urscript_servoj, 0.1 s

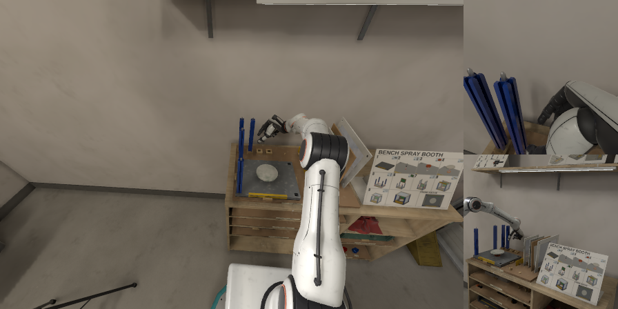R joints 9 54 64 48 45 -48, 881 58 157, 1 58 -82, 100 -2 1, 27, tips 21 33 177, 22 100 178, 9 62 105, -14 57 94, -31 55 85. Torso joints 551. Base. Camera 25 163 821, 72 6 -70, 8 -100 0
servoj([0.1539, 0.9437, 1.1144, 0.8307, 0.7893, -0.8411])
rq_move(205)
set_thumb([0.021, 0.033, 0.177])
set_index([0.022, 0.100, 0.178])
set_middle([0.009, 0.062, 0.105])
set_ring([-0.014, 0.057, 0.094])
set_little([-0.031, 0.055, 0.085])
set_torso([0.551])
set_base([0.000, 0.000, 0.0000])

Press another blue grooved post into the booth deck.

servoj([0.1329, 0.9354, 1.1262, 0.8301, 0.7637, -0.8214])
set_thumb([0.021, 0.032, 0.177])
set_index([0.021, 0.100, 0.178])
set_little([-0.030, 0.055, 0.085])
